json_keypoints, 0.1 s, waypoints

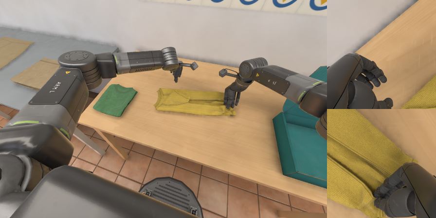R 578 -154 33, -52 -11 -85, 83 18 -53, 0, tips 14 42 124, 22 51 126, 4 51 126, -13 47 121, -28 49 109. L 651 137 88, 9 -1 -100, -100 1 -9, 30, tips 15 -25 124, 21 -69 125, 4 -69 125, -13 -70 122, -28 -72 109. Base. Head 18 51. Camera 90 24 564, 56 20 -81, 32 -95 -2
{"right": {"points": [641.1, -140.3, 134.6, 570.2, -155.5, 38.5, 586.7, -151.9, 27.8], "thumb": [13.8, 42.4, 124.3], "index": [22.4, 51.0, 125.9], "middle": [3.9, 51.4, 125.6], "ring": [-12.7, 46.9, 121.2], "little": [-27.7, 48.9, 109.3]}, "left": {"points": [639.9, 137.2, 207.4, 625.9, 136.8, 85.6, 675.2, 136.5, 90.0], "thumb": [15.1, -24.6, 124.2], "index": [21.0, -68.9, 125.4], "middle": [3.9, -69.4, 125.3], "ring": [-12.5, -69.6, 121.6], "little": [-27.7, -71.7, 109.3]}, "base": [0.0, 0.0, 0.000], "head": [0.322, 0.888]}

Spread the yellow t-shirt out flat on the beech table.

{"right": {"points": [644.4, -140.3, 128.3, 571.0, -155.8, 34.1, 587.3, -152.3, 23.0], "thumb": [19.2, 73.6, 108.4], "index": [19.5, 32.2, 116.9], "middle": [4.7, 42.1, 120.7], "ring": [-12.7, 47.6, 121.6], "little": [-27.7, 49.2, 109.3]}, "left": {"points": [638.4, 136.4, 207.5, 625.6, 136.4, 85.6, 674.9, 136.0, 90.5], "thumb": [15.0, -24.0, 124.5], "index": [21.1, -69.5, 125.5], "middle": [3.8, -69.3, 125.4]}, "base": [-0.3, 0.4, 0.001]}
